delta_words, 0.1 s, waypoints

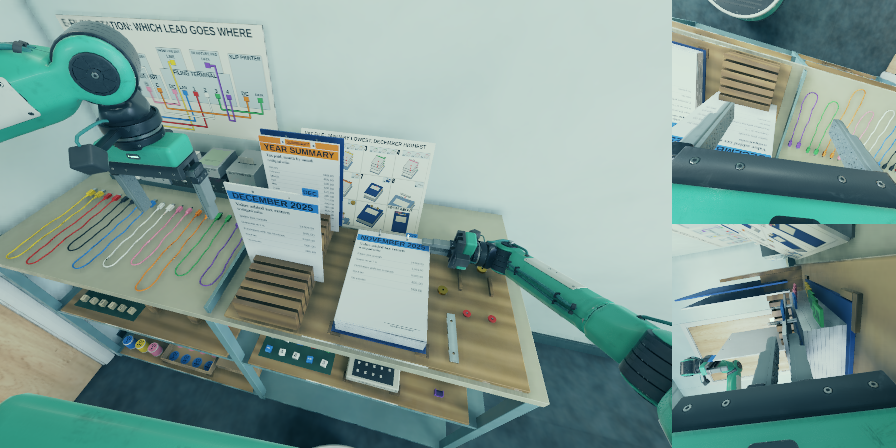R 255 602 523, -97 3 25, 4 100 1, 13. L -260 300 344, 0 100 0, -99 0 16, 110. Base. Camera 679, 0 70 71, 100 0 0

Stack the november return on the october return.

R right 4 near 1 tipaway 0 close 1 L right 0 tipaway 0 B500500500
